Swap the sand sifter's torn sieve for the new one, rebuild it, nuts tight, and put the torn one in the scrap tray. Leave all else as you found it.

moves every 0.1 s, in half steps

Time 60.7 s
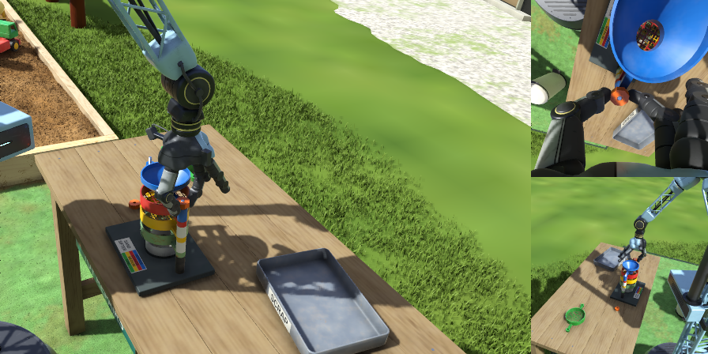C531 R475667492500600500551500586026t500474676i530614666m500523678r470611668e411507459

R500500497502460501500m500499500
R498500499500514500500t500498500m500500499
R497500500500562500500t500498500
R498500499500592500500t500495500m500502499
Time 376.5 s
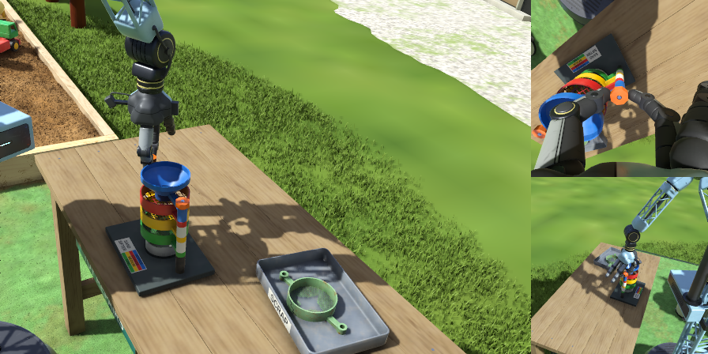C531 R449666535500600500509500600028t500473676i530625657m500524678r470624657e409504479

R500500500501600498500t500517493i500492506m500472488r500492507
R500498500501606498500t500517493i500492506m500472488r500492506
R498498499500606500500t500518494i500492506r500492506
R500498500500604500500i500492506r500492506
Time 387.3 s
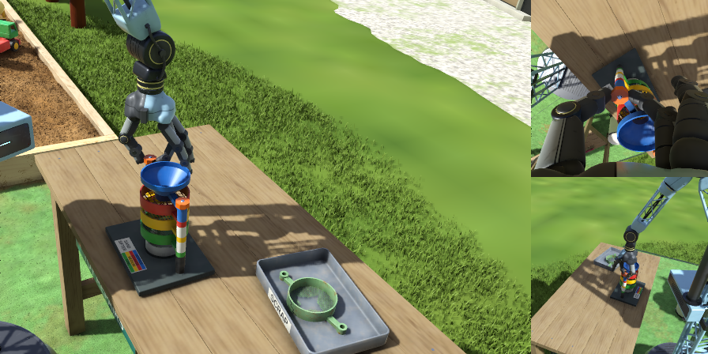C531 R449666535500600499600500495024t500476675i530594677m500523678r470598675e399500497

Rt500499500m500501500r500501500
Rr500500499
Rt500499499m500500499
Rm500500499
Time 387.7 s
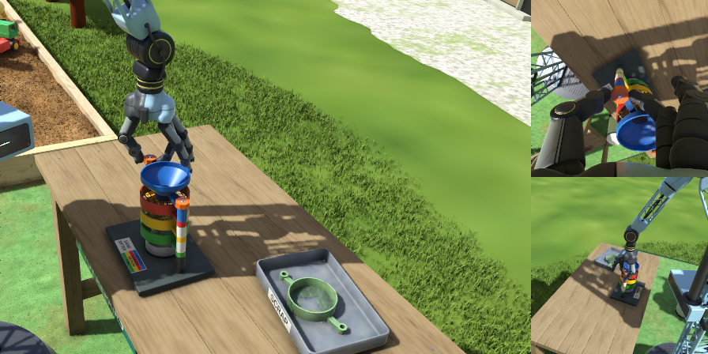C531 R449666535500600499600500496028t500473675i530594677m500525678r470598674e398500497

Rt500495499i500502499m500504499r500502499
Rt500493500i500515492m500506500r500514493
Ri500520489r500518490
Rt500497501i500522486m500503501r500516490
Ri500517488r500514490
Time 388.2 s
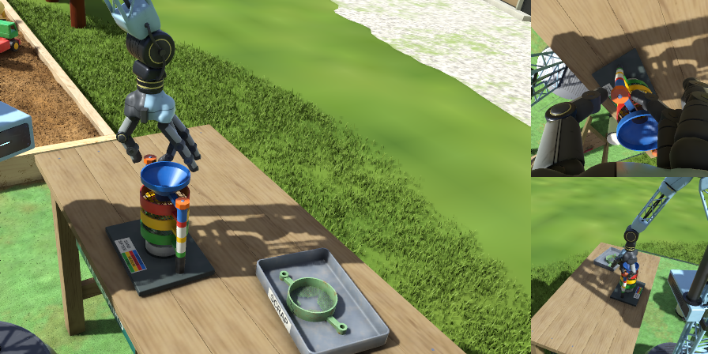C531 R449666535500600499600500496040t500468675i530612667m500530678r470614666e398500497

Ri500512491r500510492
R500500500i500507494r500507494
Ri500503497
Rr500502498
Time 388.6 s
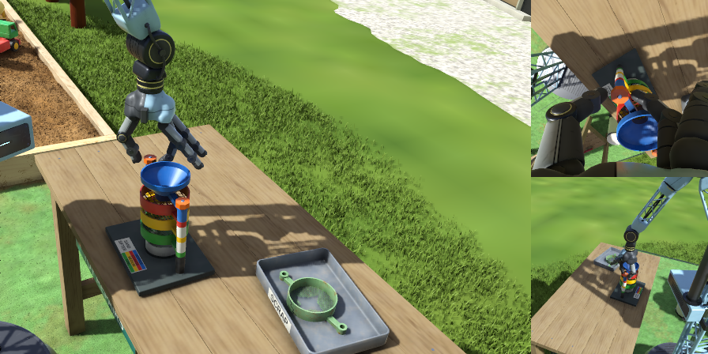C531 R449666535500600499600500496040t500467676i530622660m500531678r470623658e398500497

R500500500i500505496
Ri500505496
hold
R500500500500482500500t500501500m500499500
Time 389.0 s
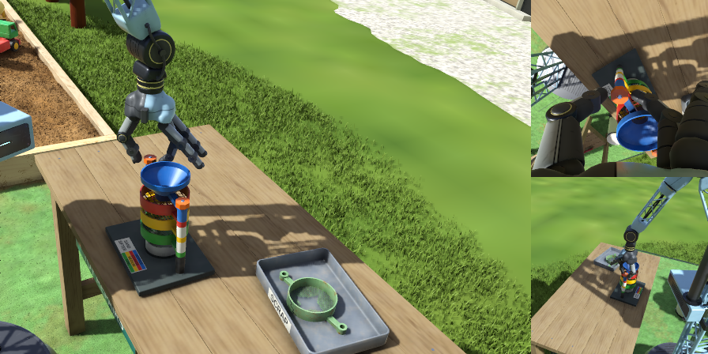C531 R449666535500600499600500496040t500467676i530624658m500531678r470624657e399500497

R500500500500450500500
R501500498500430500500
R498500499502422501500m500499500e521506460
R498500499502422501500t500504500m500496500
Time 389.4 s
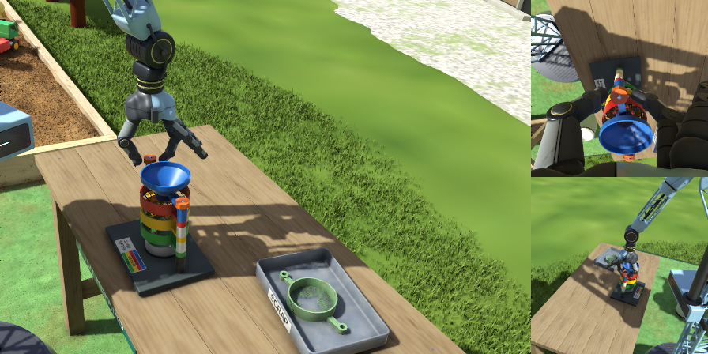C531 R449666536500600500591500541039t500468676i530625657m500530678r470624657e402500492

R500500497500422500500t500505500m500495500
R500500500500440500500t500505500m500495500
R500500500500470500500t500505500m500495500
Rt500505500m500495500
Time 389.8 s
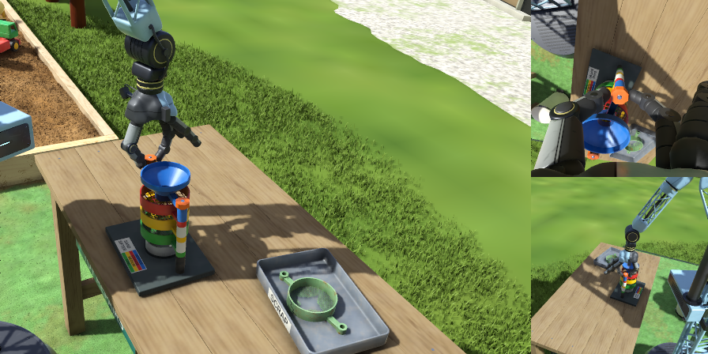C531 R449666535500600500566500575029t500473676i530625657m500525678r470624657e404501487

Rt500504499m500493498
Rt500513495i500497503m500478491r500494505
Rt500522490i500493506m500465483r500493506
R500498500500516500500t500523490i500492506m500465483r500493506
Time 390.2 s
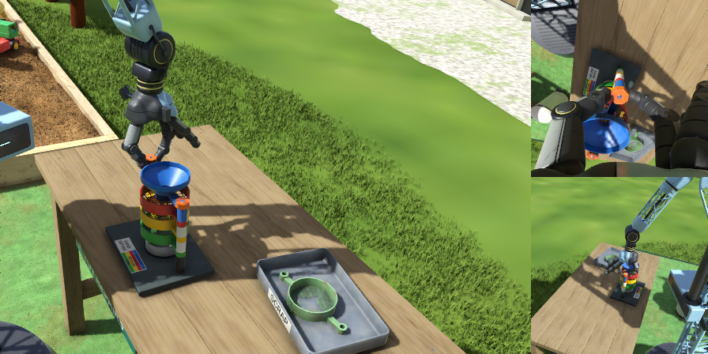C531 R449666535500600500566500575024t500476675i530622659m500522677r470621660e404502487

R500498500500542500500t500524490i500492506m500464483r500492506
R500498500500560500500t500524490i500492506m500462482r500492506
R500496500500566500500i500492505r500492506
R500498500500552500500i500492505m500463482r500492505
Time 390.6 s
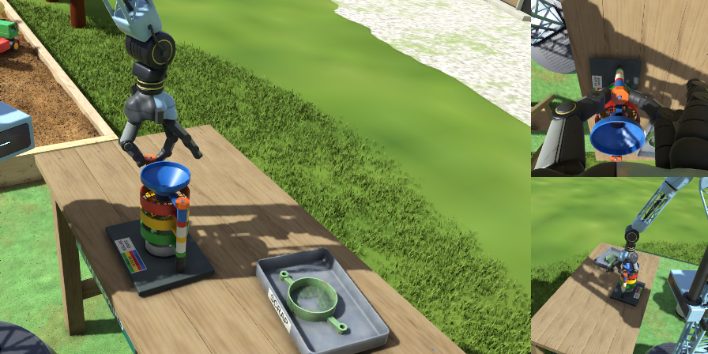C531 R449666535500600500589500545023t500476675i530612667m500522677r470612667e402501491

Ri500492505r500492505
R500498500500506500500i500492505m500464483r500492505
Rt500523490i500492505m500465483r500492505
Ri500492504r500493504
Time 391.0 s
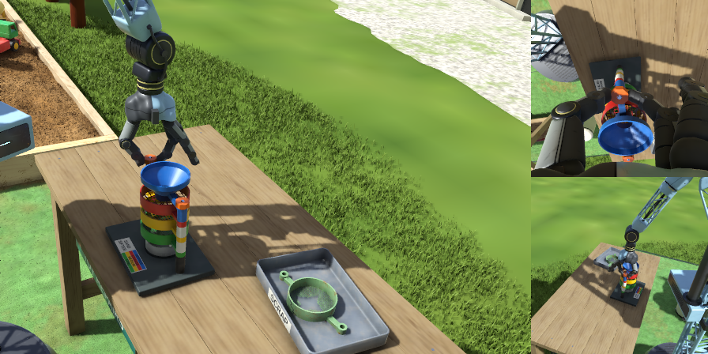C531 R449666535500600500594500535023t500476675i530603673m500522677r470603673e402500492

Rt500523491r500496502
hold
Ri500496501r500499500
hold
Ri500498501m500466484r500498501
Rr500497501
hold
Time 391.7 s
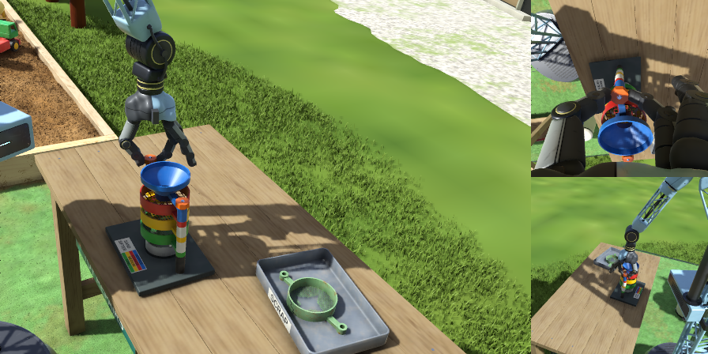C531 R449666535500600500593500536023t500476675i530595676m500522677r470596676e402500492

R500498500500514500500
R500498500500536500500
R500498500500538500500
R500498500500522500500
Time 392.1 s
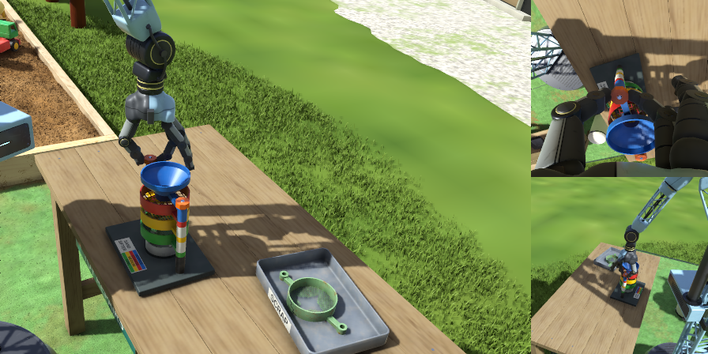C531 R449666535500600500599500517023t500476675i530594676m500522677r470595676e401500494

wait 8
Rt500517494m500474490
Rt500506498m500491497
Rt500499500m500500501
R500498500m500501500
Rt500499500
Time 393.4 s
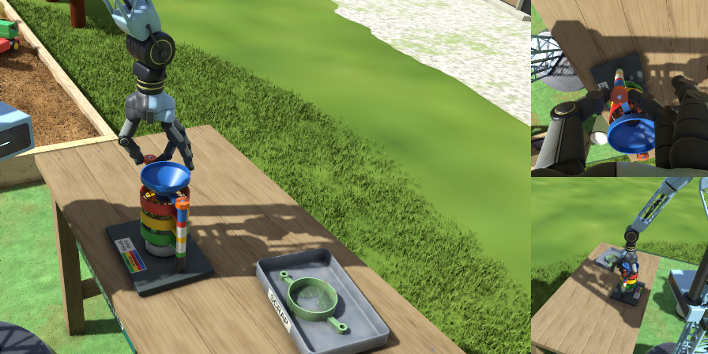C531 R449666535500600500599500516027t500474676i530594676m500524678r470595676e400500494

R500500500500494500500m500500499
R500500500500466500500t500498499m500502499
R498500499500438500500t500495500i500510495m500505500r500510495
R498500499500424500500t500494500i500517491m500506500r500517491
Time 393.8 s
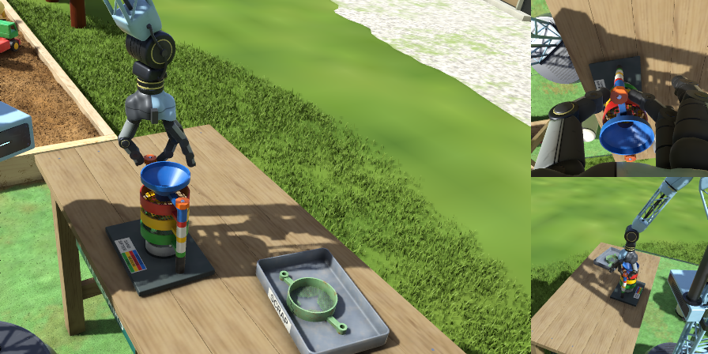C531 R449666535500600500592500539031t500472675i530596676m500526678r470596676e401500492

R498500499500420500500t500500501i500529481m500499500r500529481
R500500500500420500500t500504500m500496500
R500500500500426500500r500514489
R500498500500454500500t500505500m500496500
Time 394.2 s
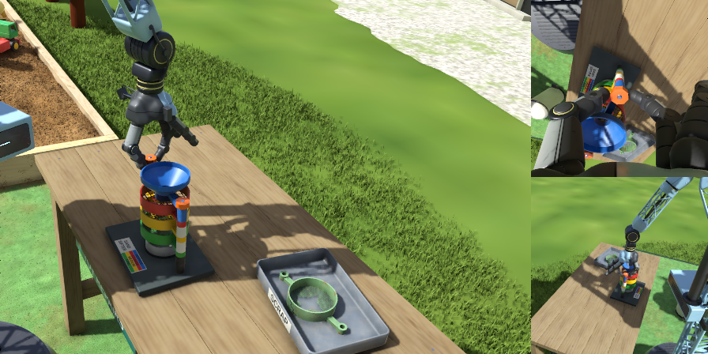C531 R449666535500600500555500583030t500472676i530623658m500525678r470623658e405502485

R498500499500484500500t500505500m500496500
Rt500505500m500501500
R500500500t500509497i500497502m500486495r500498502
Rt500517493i500494505m500471488r500494505
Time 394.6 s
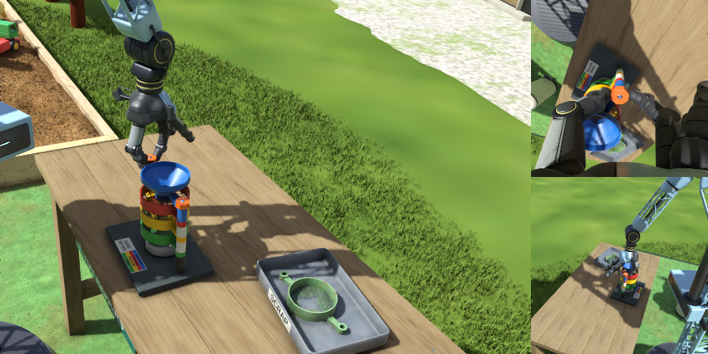C531 R449666535500600500549500587025t500475676i530623658m500523678r470624658e405502484

R500500500500504500500t500524489i500493506m500461481r500493506
R500500500500524500500i500492506m500463482r500492506
R500498500500548500500t500524489i500492506m500463482r500492506
R500498500500560500500t500523490i500492506r500492506
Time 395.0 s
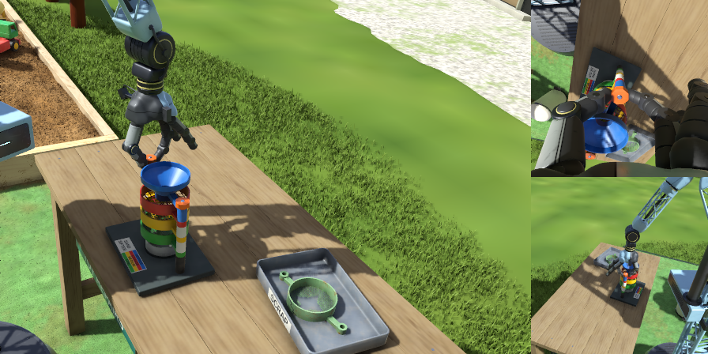C531 R449666535500600500568500574023t500476675i530614665m500522677r470615665e404502486

R500498500500558500500i500492505m500464483r500492505
R500498500500536500500i500492505r500492505
R500498500500514500500i500492505r500492505
Ri500492505r500492505
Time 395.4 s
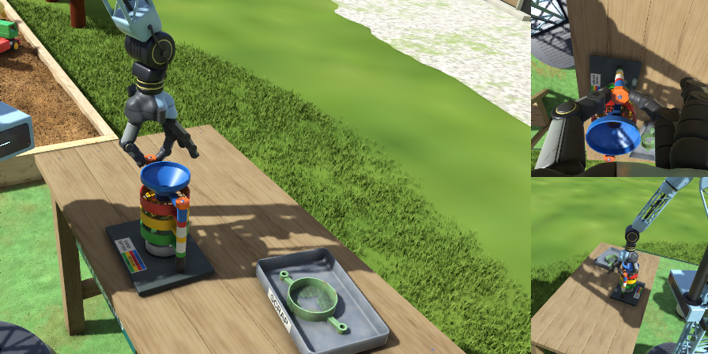C531 R449666535500600500581500558023t500476675i530605671m500522677r470605671e403501489

Ri500492505r500492505
hold
hold
hold
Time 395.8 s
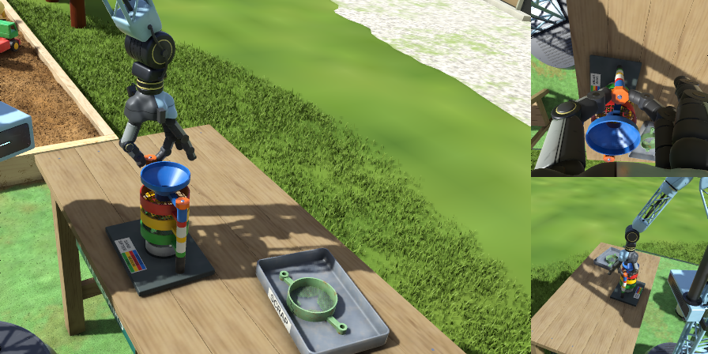C531 R449666535500600500581500558023t500476675i530598676m500522677r470599675e403501489

Ri500500499
hold
hold
R500498500500498500500t500512496i500501500m500481493
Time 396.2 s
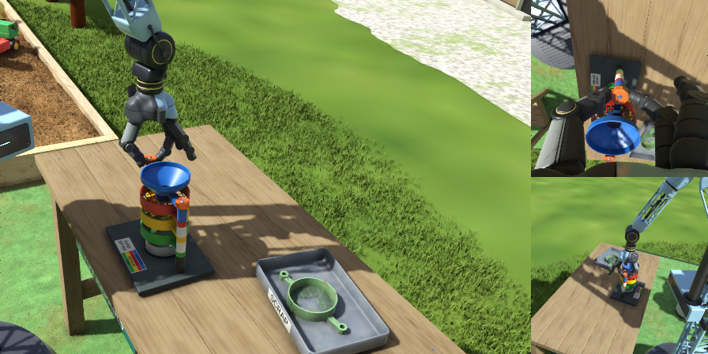C531 R449666535500600500581500558023t500476675i530598675m500522677r470598675e403501489

R500498500500492500500t500499500i500500501m500499500
Rm500501500
R500500500500498500500
Rt500500499
Rm500501500
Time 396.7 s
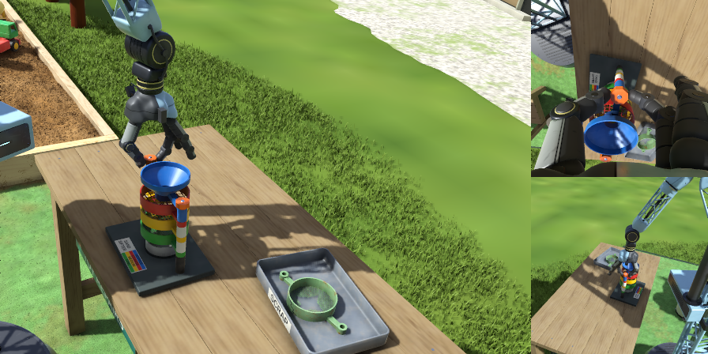C531 R449666535500600500579499562028t500473676i530598676m500524678r470598675e403501489

Rt500496500i500501499m500505500r500502499
Rt500493500i500513492m500507500r500514492
Rt500492500i500519488r500515491
Rt500496500i500520487m500503500r500513491
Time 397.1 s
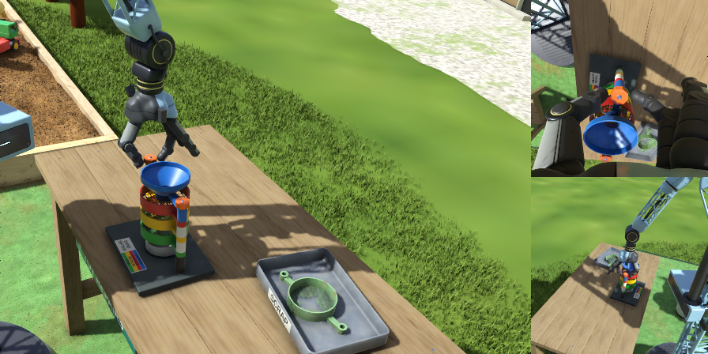C531 R449666535500600500579499562040t500467675i530611668m500531678r470611668e403501489

R498496499i500514490r500507495
R498478499i500509492r500513489
R498456499t500498500i500506495m500503500
R492432497t500494500i500504496m500506500r500510492
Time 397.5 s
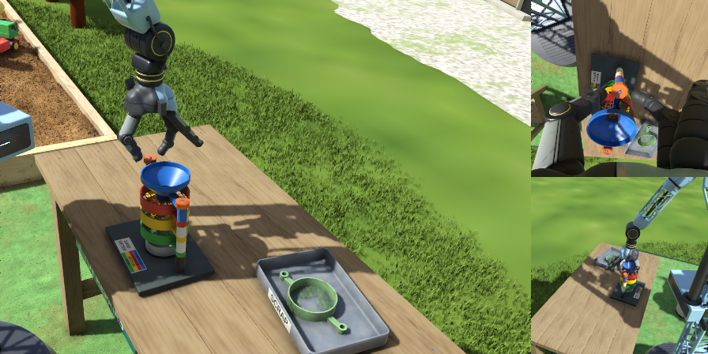C531 R448660535500600500579499561043t500466675i530621661m500532678r470620661e400499487

R483416492t500491500m500509500
R470414484t500491500i500504496m500508500r500504496
R460422479499500502500i500505496m500506500r500502498
R466440481
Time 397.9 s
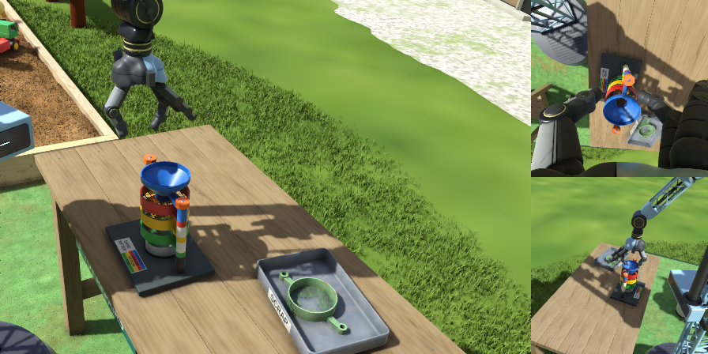C531 R442642532501600500579499562060t500457675i530623659m500541678r470624657e382490482

R477460487
R489482494i500501499
hold
hold
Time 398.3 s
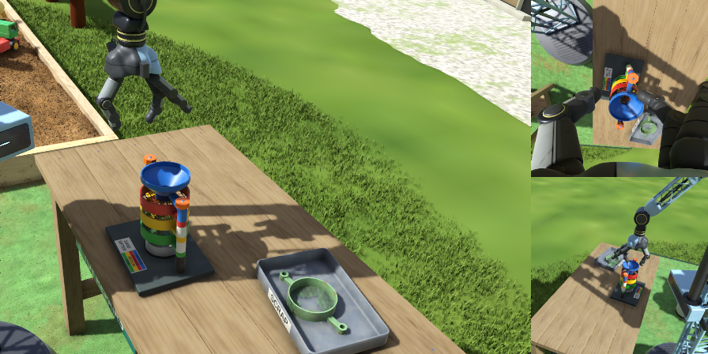C531 R440639531500600500579500562061t500457675i530625656m500541678r470625657e375487480

hold
hold
hold
hold
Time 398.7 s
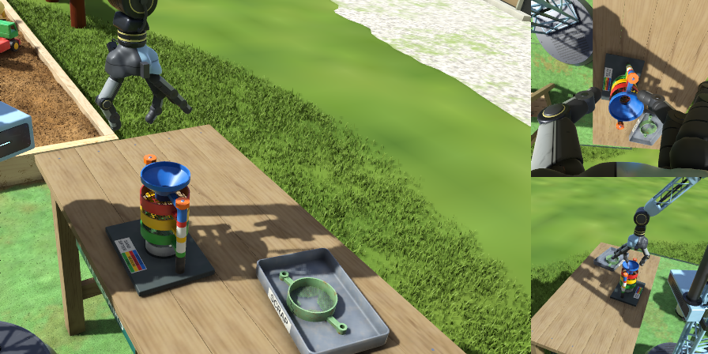C531 R440639531500600500579500562062t500457675i530625657m500541678r470625657e376487480

hold
hold
hold
hold
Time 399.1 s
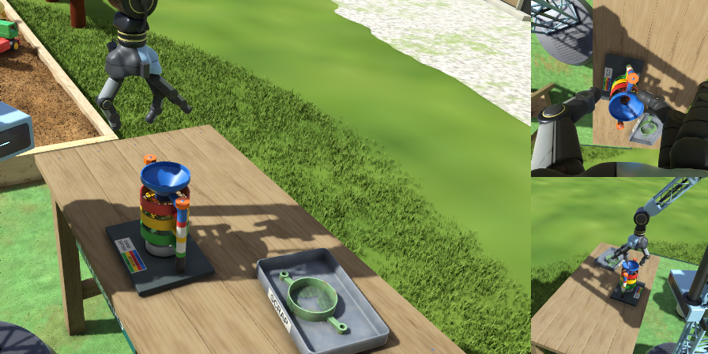C531 R440639531500600500579500562062t500457675i530625657m500541678r470625657e376487480

done
